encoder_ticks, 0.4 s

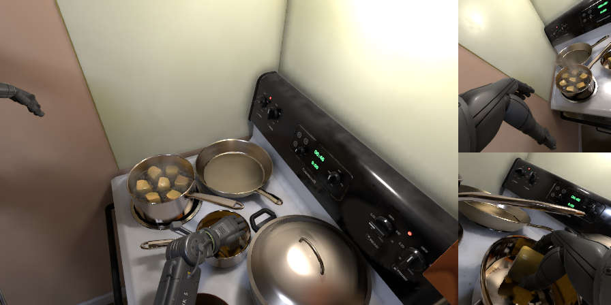R joints -10 54 -1 112 12 -47 66, 508 -413 961, 40 6 -91, 82 -47 33, 53, tips 12 6 105, 18 72 105, 4 72 105, -10 73 102, -23 74 92. L joints 157 17 -105 118 -67 73 -86, 347 -23 1318, 0 0 -100, -100 0 0, 81, tips 13 10 103, 18 -89 104, 3 -90 105, -11 -90 102, -24 -88 86. Torso joints 818. Camera 116 -598 1646, 68 31 -67, 42 -91 0
1932,2661,2037,3323,2184,1513,2800,53,12,6,105,18,72,105,4,72,105,-10,73,102,-23,74,92,3830,2242,855,3394,1289,2876,1068,81,13,10,103,18,-89,104,3,-90,105,-11,-90,102,-24,-88,86,818

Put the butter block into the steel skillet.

1934,2658,2036,3321,2182,1514,2800,40,12,14,105,18,63,105,4,64,105,-10,65,102,-23,66,92,3830,2242,854,3394,1289,2876,1068,81,13,10,103,18,-89,104,3,-90,105,-11,-90,102,-24,-88,86,818
